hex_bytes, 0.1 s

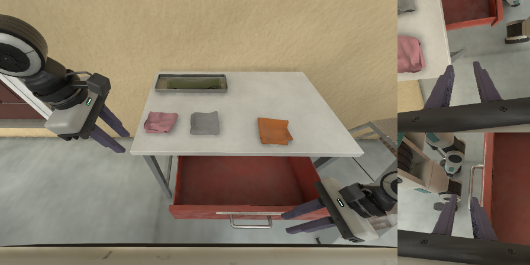R 265 514 66, -53 84 -13, 4 18 98, 27. L -213 346 240, 14 99 9, 1 9 -100, 38. Base. Head 0 52. Camera 1328, 0 79 62, 100 0 0

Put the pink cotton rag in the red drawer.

8198567BD7F87D3859CA48127CE8148007F779CB32800800800800800
